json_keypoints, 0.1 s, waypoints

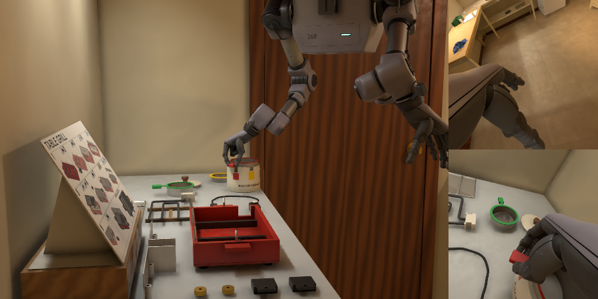R 144 -363 982, 21 -1 -98, 2 -100 2, 16, tips 15 27 124, 21 58 125, 5 58 125, -12 43 55, -28 40 51. L 562 423 1120, 24 2 -97, 72 -67 17, 96, tips 15 12 123, 26 -105 124, 5 -106 125, -16 -106 122, -40 -102 103. Base. Camera 1795 610 1334, -84 -52 -15, -52 85 -1
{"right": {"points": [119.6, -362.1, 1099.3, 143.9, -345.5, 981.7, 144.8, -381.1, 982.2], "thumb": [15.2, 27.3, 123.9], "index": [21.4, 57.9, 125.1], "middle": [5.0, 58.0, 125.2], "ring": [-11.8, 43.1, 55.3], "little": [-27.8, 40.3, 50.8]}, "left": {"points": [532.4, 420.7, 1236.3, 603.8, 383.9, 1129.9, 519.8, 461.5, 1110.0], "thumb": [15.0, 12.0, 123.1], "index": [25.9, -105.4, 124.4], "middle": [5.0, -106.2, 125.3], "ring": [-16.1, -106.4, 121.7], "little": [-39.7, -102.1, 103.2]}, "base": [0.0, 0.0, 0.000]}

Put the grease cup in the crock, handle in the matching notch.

{"right": {"points": [118.8, -362.4, 1070.5, 143.3, -352.7, 952.9, 143.9, -374.1, 953.3], "thumb": [18.7, 61.7, 109.5], "index": [19.4, 39.3, 117.1], "middle": [5.0, 40.5, 115.2], "ring": [-11.6, 42.7, 55.7], "little": [-27.6, 40.4, 50.9]}, "left": {"points": [532.4, 420.7, 1236.3, 603.8, 383.9, 1129.9, 519.8, 461.4, 1110.0]}, "base": [0.2, 0.3, -0.001]}
